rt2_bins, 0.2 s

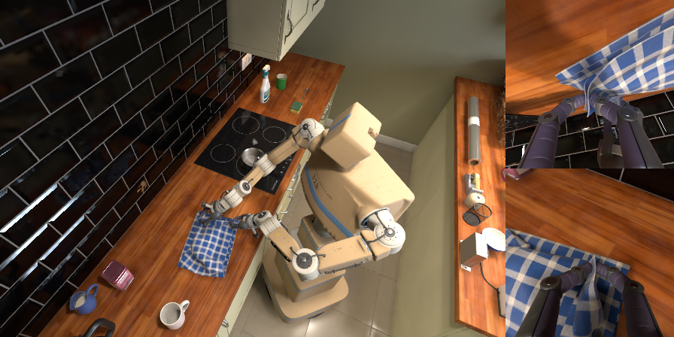R 604 -193 962, 66 -18 -73, -26 -97 0, 0, tips 0 -4 145, 0 13 147. L 462 -132 963, 49 -54 -68, 83 52 18, 0, tips 0 5 147, 0 -12 148. Camera 625 515 2165, -24 -60 -77, -94 34 3

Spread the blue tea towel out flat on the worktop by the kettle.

0 128 129 128 128 128 128 255 128 128 128 128 128 128 128 128 128 128 128 128 255 128 128 128 128 128 128
